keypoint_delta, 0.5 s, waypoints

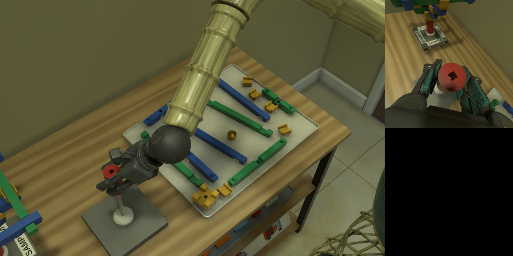R -205 915 582, -68 73 8, 12 0 99, 41. Base. Camera 1147, 0 78 63, 100 0 0

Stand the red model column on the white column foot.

R500577501501500509498500491 B500500500
